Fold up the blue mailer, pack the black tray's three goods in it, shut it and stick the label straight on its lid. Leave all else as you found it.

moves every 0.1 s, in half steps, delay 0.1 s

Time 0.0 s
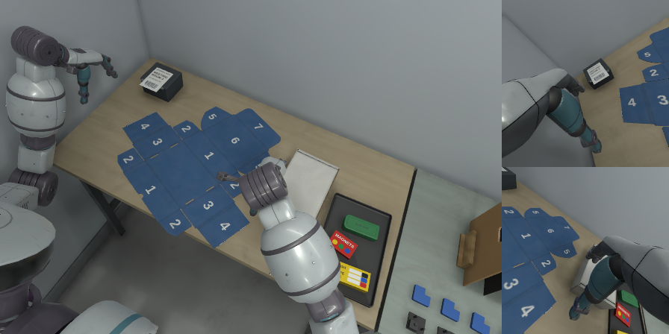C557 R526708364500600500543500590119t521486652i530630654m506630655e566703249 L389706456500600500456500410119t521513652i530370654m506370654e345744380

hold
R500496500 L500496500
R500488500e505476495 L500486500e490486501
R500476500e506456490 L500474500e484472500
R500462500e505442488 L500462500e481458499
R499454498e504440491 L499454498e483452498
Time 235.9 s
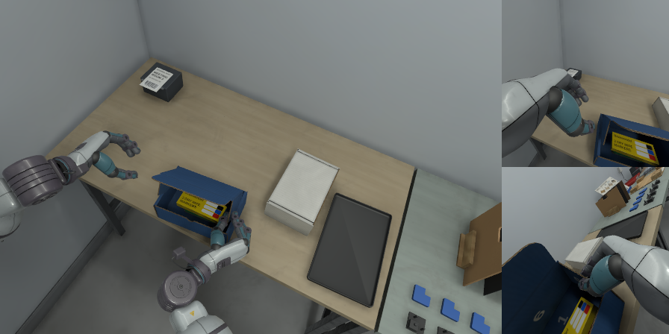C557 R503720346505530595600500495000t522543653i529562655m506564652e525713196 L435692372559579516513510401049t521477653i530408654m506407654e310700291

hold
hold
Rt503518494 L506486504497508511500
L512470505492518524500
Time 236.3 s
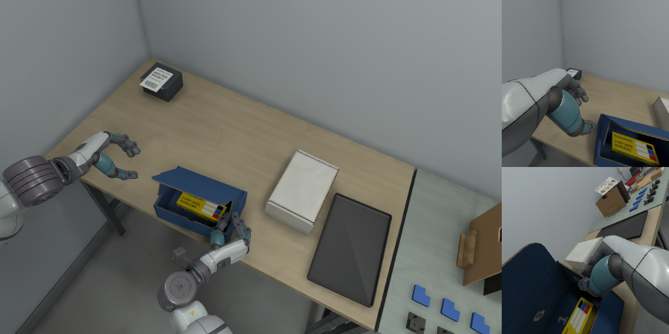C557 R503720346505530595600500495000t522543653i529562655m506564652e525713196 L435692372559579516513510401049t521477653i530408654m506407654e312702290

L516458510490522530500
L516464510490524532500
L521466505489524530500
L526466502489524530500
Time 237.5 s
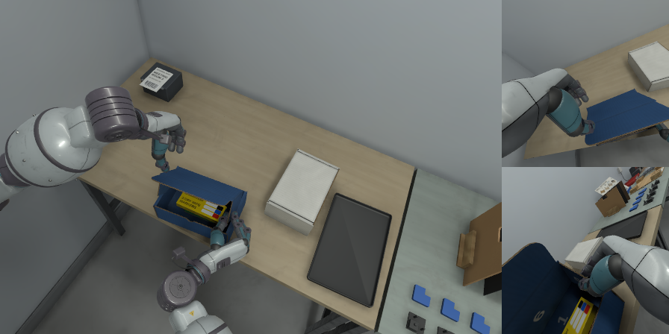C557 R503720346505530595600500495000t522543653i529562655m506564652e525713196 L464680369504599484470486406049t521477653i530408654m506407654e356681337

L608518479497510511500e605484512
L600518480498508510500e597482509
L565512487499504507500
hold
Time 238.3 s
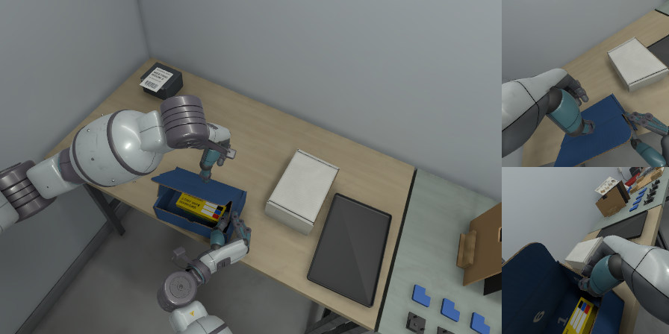C557 R503720346505530595600500495000t522543653i529562655m506564652e525713196 L488683365492598481465479409049t521477653i530408654m506407654e382677340

hold
L500502500
hold
hold
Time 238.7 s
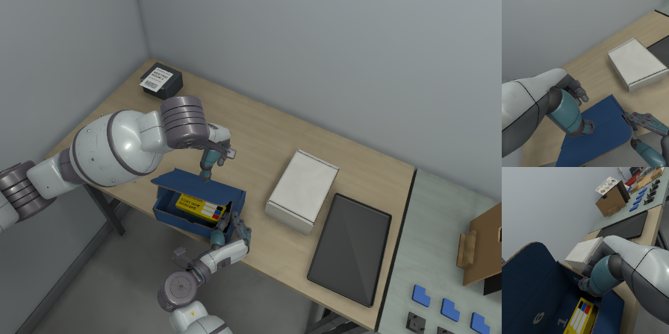C557 R503720346505530595600501495000t522543653i529562655m506564652e525713196 L489684365492598481465479409049t521477653i530408654m506407654e381677340

L501500502
hold
hold
L488516472502496499500e482508496
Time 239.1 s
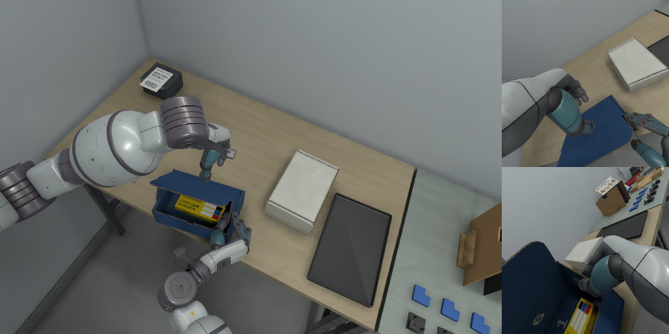C557 R503720346505530595600501495000t522543653i529562655m506564652e525713196 L489684365492598481465479409049t521477653i530408654m506407654e381677340

L478530448504492498500e459508499
L475540441512492496500e448514495
L480534456521496494500
L487540466529500490500
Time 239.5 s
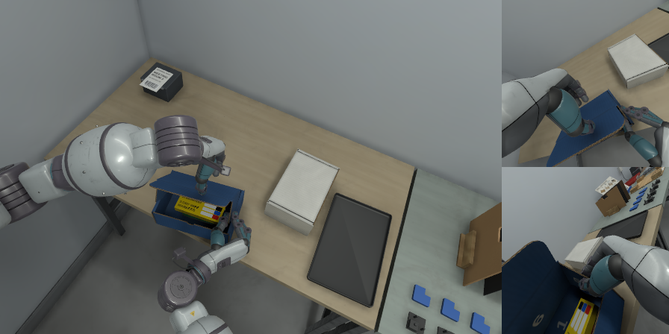C557 R503720346505530595600501495000t522544653i529562655m506564652e525713196 L486688357495599484468483407049t521476653i530408654m506407654e375679339

R501500502 L494546474532500488500
L495552485530500489500
Rt505518494i501491496 L498552492527500491500
Rt507513496i501495498m500502501 L499544498516500496500
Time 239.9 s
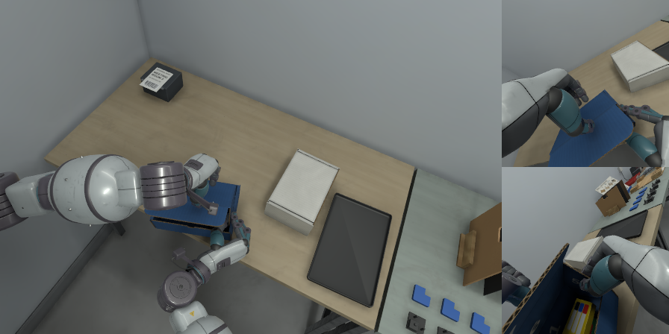C557 R503720346505530595600500495000t519543653i528561654m506564652e525713196 L484695353502600504468505405047t521474653i530408654m506407654e367684336

Rt508515495i500494497m500501500 L500526500t500504500
Rt509517495i499493497 L500496504491500505500t500505501e509490509
Rt509519494i500492497m500500501 L500474504479500508500t500506501e523480515
Rt508518495i500494498m500500501 L500470504481500507500t500506501
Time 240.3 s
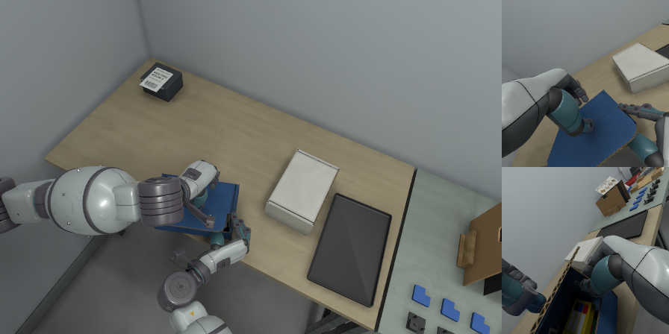C557 R503720346505530595600500495000t519543653i529560654m506564652e525713196 L484699352503600508468509406045t522473652i530408654m506407654e365685335

Rt508519494i500492497m500499500 Lt500504500
Ri499490496 Lt500501500
Rt507516494i499488495 Lt500499500
hold
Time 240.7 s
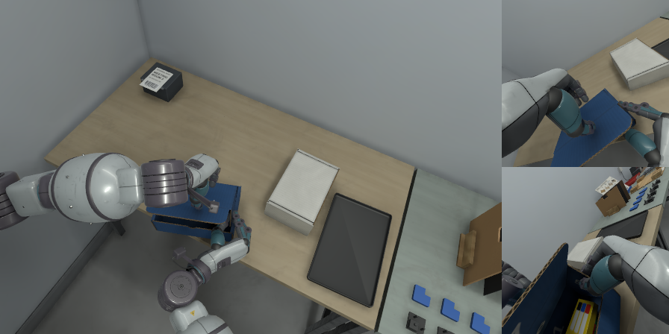C557 R503720346505531595600500495000t521545653i530563655m506565653e525713196 L484695353500600500468500405051t522478653i530408654m506407654e368683336

hold
R499500503504500500500t507514495i499488495e491506496 L503486505492498497500t500502500i500497500m500498500
R500498504508500498500t507513496i499490496e480512492 L504472512486494494500t500507500i500494500m500494500
R499496507513500498500t507512497e474516489 L504464516480492492500t500510500i500491500m500491500
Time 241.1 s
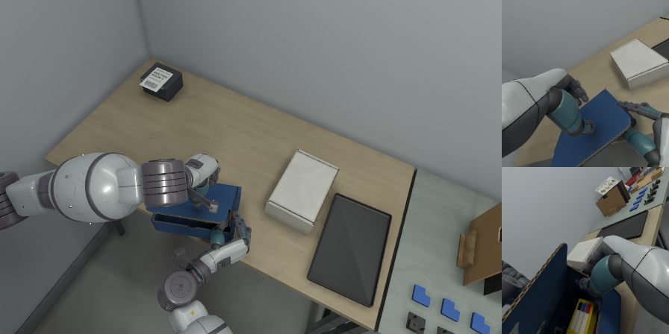C557 R503720346505530595600500495000t521545652i530563655m506565653e524713196 L484694353501600498468498405050t522477653i530407654m506407654e368683336

R499494507513498498500t506511497m500499500e472514489 L505466518478490493500t500511500i500489500m500489500
R499496507513498498500t505510497i499490496m501500500e472514489 L508472521478490491500t500511500i500489500m500489500
R501498506513500498500t503509497m500501500e472514489 L509476522477490489500t500511500i500489500m500489500
R501498506513500498500m500500499e471514492 L511488521475490490500t500511500i500489500m500489500
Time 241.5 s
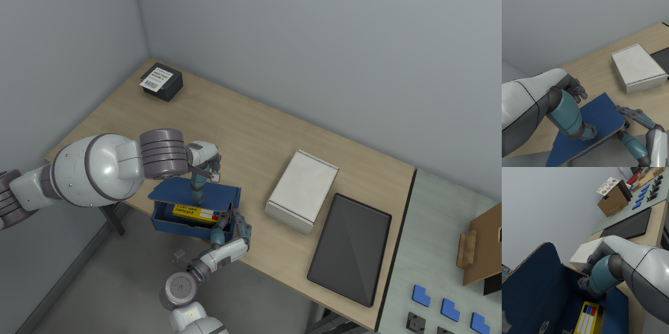C557 R503719348505522597600499495000t524545653i530564655m506565653e519716194 L485687356507598484474486404074t521489653i530395654m506395654e372682337

R501496506511500499500i499491497m500499500e472514494 L512492523476490492500t500511500i500489500m500489500
R500498504506500499500t502508498m500499500 L512500523476490492500t500511500i500489500m500489500e507492505
R501500502 L514504522478488491500t500511500i499489500m500489500e496484513
L514502527477488489500e498486510
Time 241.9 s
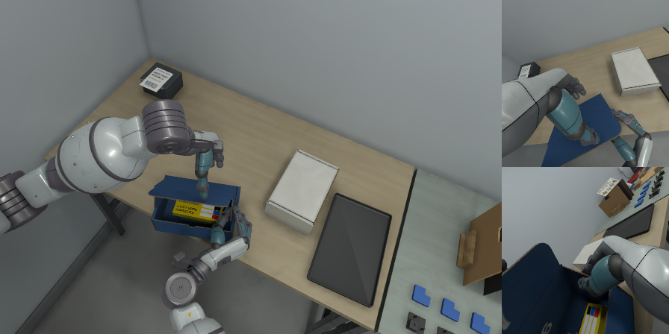C557 R503718349505516599600499495000t524545652i529564655m506565653e514719193 L488685359514594468479471407102t521503653i530381654m506381654e375683337

R500502500 L515506526475490490500
L514510522475490490500
L513512516477490489500
L508516512477488489500
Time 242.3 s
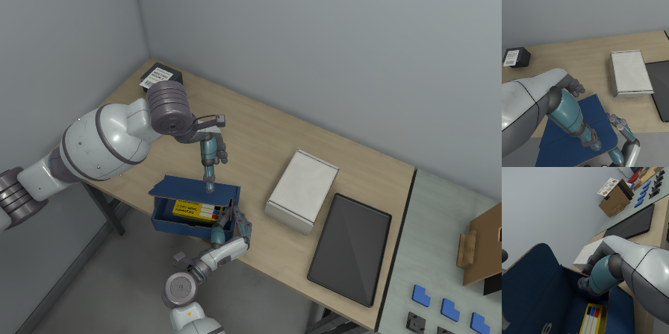C557 R503718349505516599600499495000t524545653i529564655m506565653e514719193 L491686364523586454484456412116t521510653i529373654m506374654e376681337

L504516507478488491500
L503518501476490492500
Rt501508498i500492497 L502520495475490490500
L500522496477490489500
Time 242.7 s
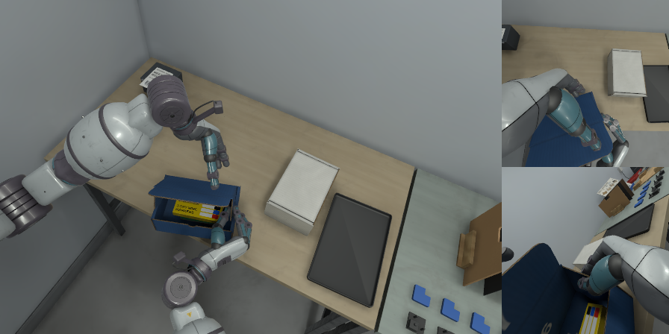C557 R503718349505516599600499495000t524545653i529564655m506565653e514719193 L493688365532575442487443419116t521510653i529373654m506374654e377685334

L499522494478490491500
hold
L500506500495496498500
hold
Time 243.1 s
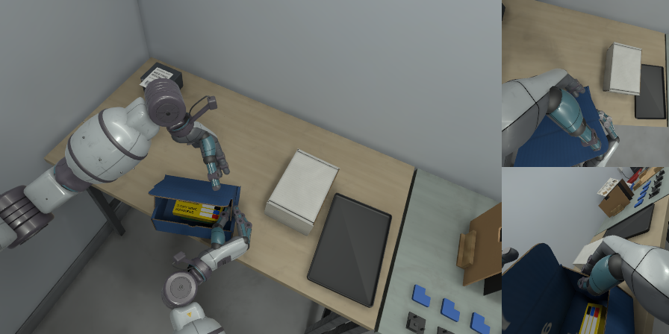C557 R503718349505516599600499495000t524545653i529564655m506565653e514719193 L493692363540564434488432427116t521510653i529373654m506374654e377690330

Rt500508498
hold
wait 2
L499500498
hold
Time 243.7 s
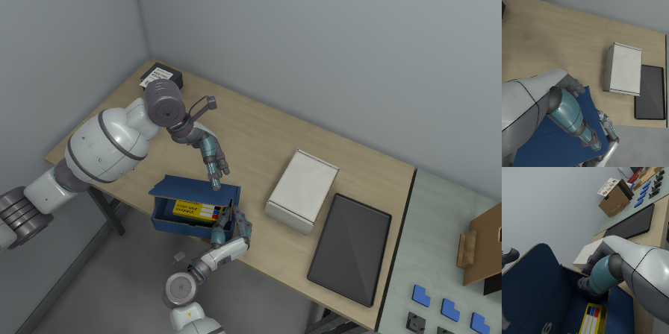C557 R503718349505516599600499495000t524545653i529564655m506565653e514719193 L493692363541564434489432427116t521510653i529373654m506374654e377690330

hold
hold
Rt499511496i500489496m500498499 L498516487496500500500
Rt501521492i499483492m500495497 L496530475494498501500
Rt502529487i499477489m500492496 L495538473498498501500
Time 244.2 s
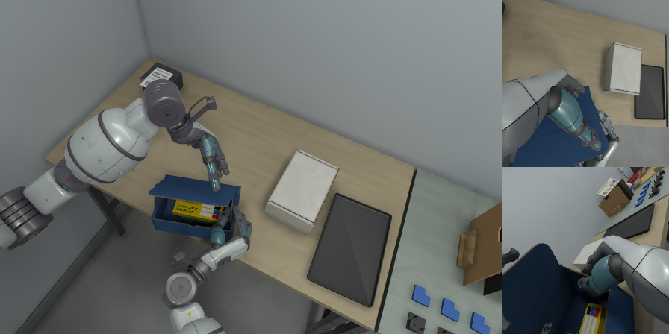C557 R503718349505516599600499495000t524545653i530564655m506565653e514719193 L493692362541563434489432428116t521510653i529373654m506374654e377691329

L496530484508500498500
Rt503529487i501475489m501491496 L497524486521500496500
L498520483531500495500
L497518481536500495500
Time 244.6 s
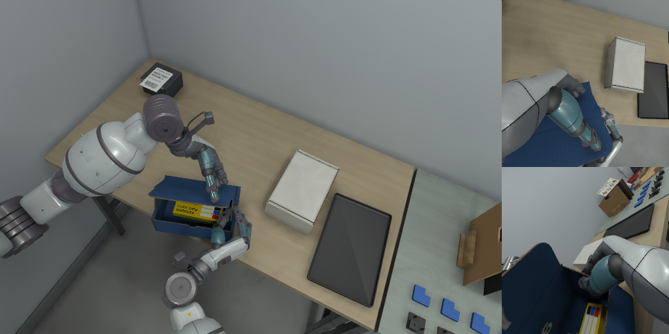C557 R503718349505516599600499495000t523547652i529564655m506564652e514719193 L493699358542566437489435425117t522511653i529373654m506374654e373695325

L498518483536500495500
L497516490523500497500t498496501
L500510496511500499500t497494502
Lt496492502
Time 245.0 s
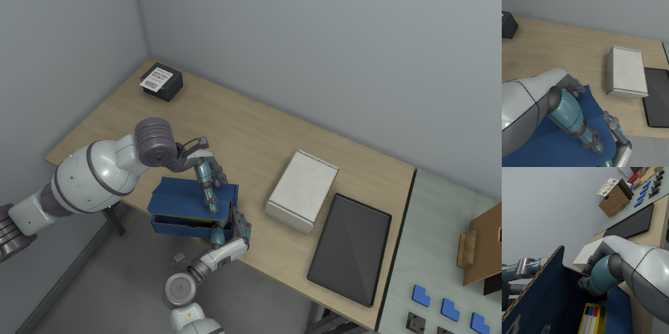C557 R503718349505516599600499495000t523546652i529563655m506564653e514719193 L492702356544576452487453413119t524515652i529373654m506374654e366698322

hold
Lt495491502
Lt495491502
hold
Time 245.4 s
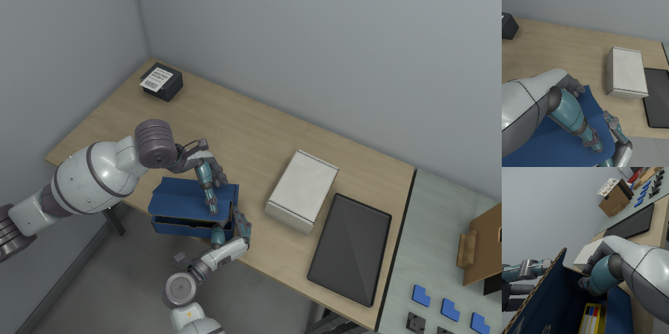C557 R503718349505516599600499495000t523546652i529563655m506564653e514719193 L492702356544576453487453413119t523513652i529373654m506374654e366698322

R500498500500500500500 L497508499508496498500t495491502
R500496500 L493514495517490498500t496490502
L492520493524488499500t496490502
R501494497 L494522496526492498500
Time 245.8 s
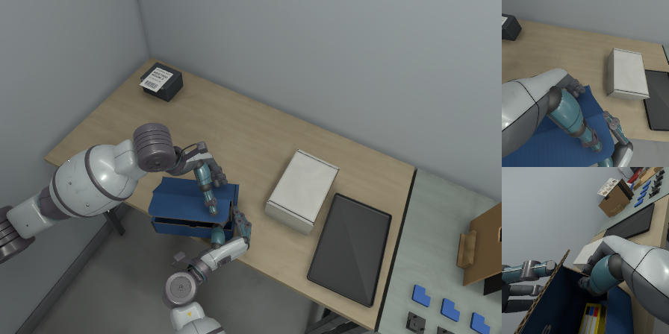C557 R503718349505516599600499495000t523546652i529563655m506564653e514719193 L492703356546578457489457410118t522512652i529373654m506374654e365699321

L498528505524498499500t496491502e471508488
R502496499 L500530513520500499500e476504492
L500526513515500499500
R500498500 Lt496493501
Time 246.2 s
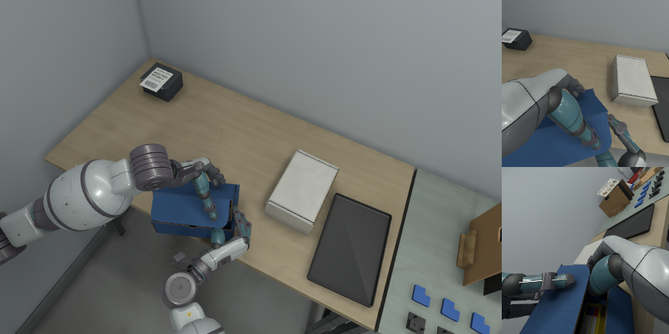C557 R503718349505515599600499495000t523546652i529563655m506564653e514719193 L491708357547583471492471405115t521509653i529373654m506374654e360701318

L499512503t495491502
hold
Lt494490502
Lt494489502
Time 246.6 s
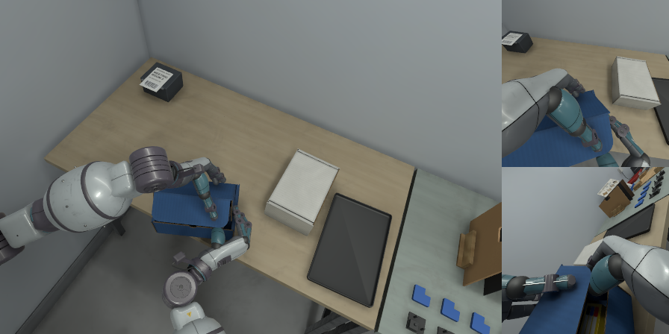C557 R503718349505515599600498495000t522546652i529563655m506564653e514719193 L491708358548583472491473404119t523513652i529373654m506374654e360701318

Rt503529488m500491495 Lt493488502
L500506500t496495501i500502500m500502500
L500488496508502503500t498499500i500505500m500505500
L502466490512504505500t499500500i500508500m500509500
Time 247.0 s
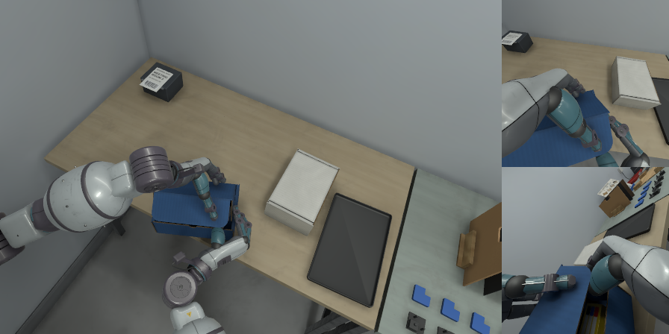C557 R503718349505515599600498495000t522546652i529563655m505564653e514719193 L491708357548583472492473404117t522512652i529375655m506375654e360701318

L503454489513504504500i500510500m500511500
L502456490513502504500t499500500i501510500m500511500
L501462493512502505500i501511500m500511500
L500466496512500505500i500511500m500511500
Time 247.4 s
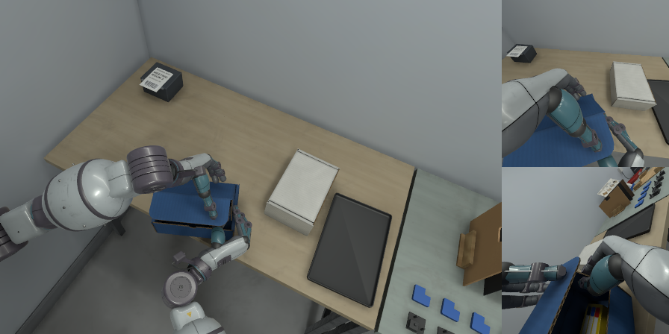C557 R503717349505515599600499495000t523546653i529563655m505564653e514719193 L491700356545587478490480402105t522512652i530387655m506387654e362699321

L499476498510500506500i500511500m500511500
L495488496510502506500i500511500m500511500e500486513
L495494494510502506500i500511500m500511500e495488512
L492494493512502505500t499492502i500501500m499500500
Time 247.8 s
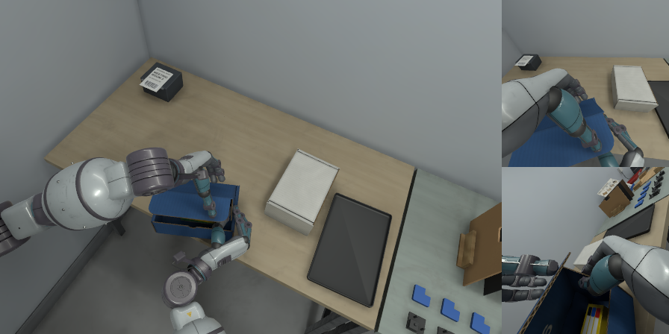C557 R503717349505516599600499495000t523546653i529563655m505564652e514719193 L491696355541590484490487401091t522512652i530401655m506401654e363697323

L492494493510500506500t500480503i500506499m500502499
L493494495510500506500t500467503i500513498m500505499
L495496494510500506500t501462500i500520496m500511497
L495498494512500505500t501470498i500517497m500510498
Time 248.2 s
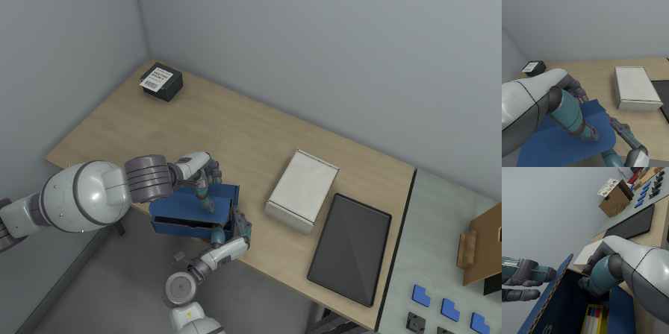C557 R503717349505516599600499495000t523546653i529563655m505564652e514719193 L489695354537592491491494401059t522489656i530412653m506407654e363695325

L494498492511500503500t501478496i500513497m500510498
Rt501529488 L492496493509500504500t498502498i500487503m500497502
L492498493507500505500t498511499i500483504m500493503
L495498494505500506500t497515500
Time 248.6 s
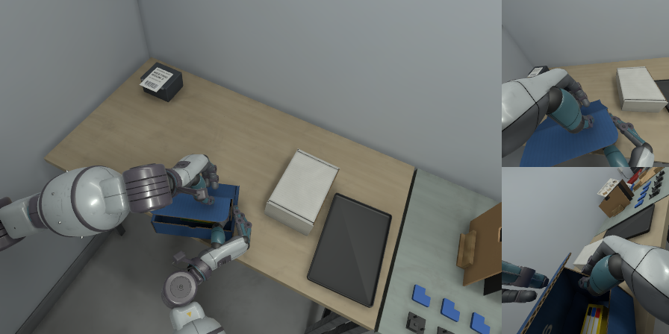C557 R503717349505516599600499495000t523546653i529563655m505564652e514719193 L488694353534594497491501400031t523468653i530419653m506413653e362695325

L495500494504500507500t498511500
L495502494502500508500t498508500
L495502494501500506500
L495502494501500506500t499503501
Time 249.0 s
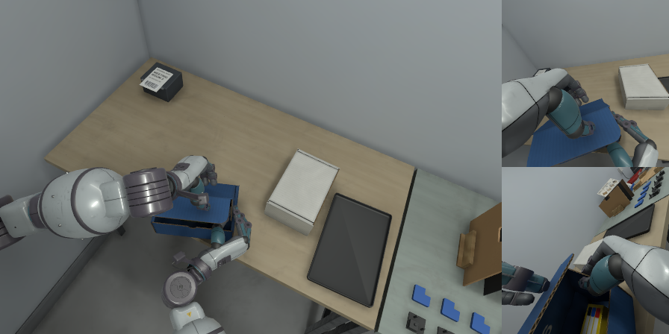C557 R503717349505516599600499495000t523546653i529563655m505564652e514719193 L486694352530595500491502400052t521480653i530408655m506408655e363694326

L495500496t499501501
L497500495t499499501
Lt500498500
Lt500498500
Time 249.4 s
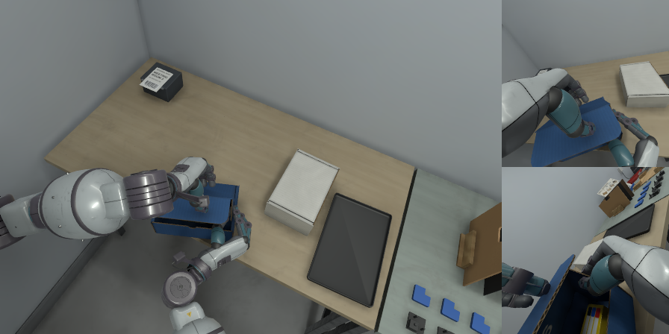C557 R503717349505516599600499495000t523546653i529563655m505564652e514719193 L485694351528596500491503400052t521480653i530408655m506408655e363693327

Lt500498500
Lt500498500
Lt500498500
Rt500515495i500488495m501495497 L499502498t500497500
Rt500499500i500499500m500499500 L498502496502502499500
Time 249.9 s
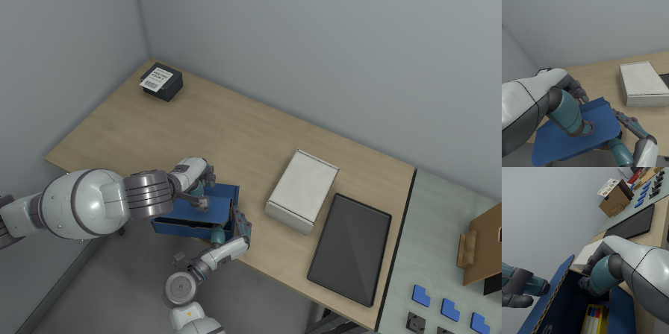C557 R503718349505516599600499495000t523546653i529563655m505564652e514719193 L485694351528596500491502400050t521478653i530408655m506408655e363693327

Ri500501500m500501500 L497504495504502500500
L495504496t500498500
Rt500500499i500501500m500501500 L495504496504500500500
Ri500506501m500502500
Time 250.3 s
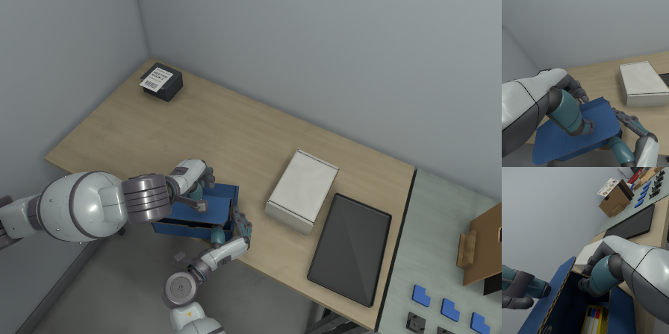C557 R503717349505516599600499495001t522542653i529562655m505565652e514719193 L485695350528596501490504401047t522475653i530408655m506408655e362694326

R501500479t500497499i500507500m500505500 Lt499500500
R500500444t500493500i500511498m500510501
R512500431499490498500t499489500i501519498m500513501e529482420 Lt499501500
R534494456496470493500t499488501i501517500m500513502e556464416
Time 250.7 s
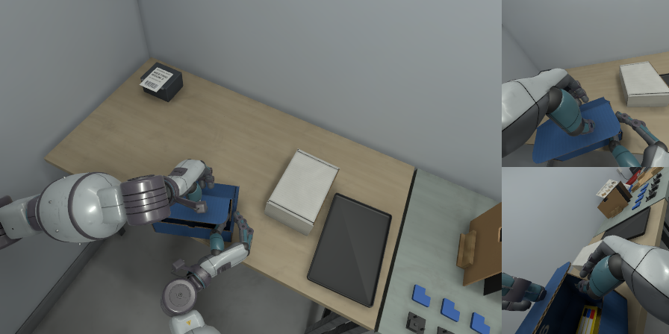C557 R503718342505516599600499496013t522537653i529569654m505572653e515718188 L484695350528596502490505401047t522475653i530408655m506408655e362694326

R557490493493452490500t499494500m500509501e575450428 L502500499
R569492516490442489500t500499500i501503501e582442445
R569492530490440489500t500503500e588438471 Lt499502500
R564490537492440488500e602426497
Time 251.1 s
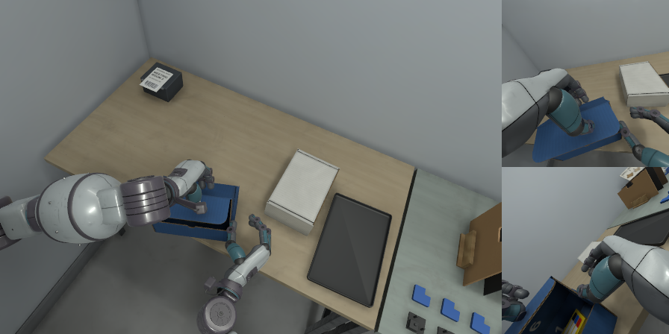C557 R513717341474522594596493528033t521530653i530583655m505583654e527710174 L484695350528596502490505401047t521476653i530408655m506408655e362694326

R555490542493444490500e612416526 Lt500501499
R546492546493450490500t500501500e607414547
R538494548492456493500e598412560
R529494548494460492500e587414570
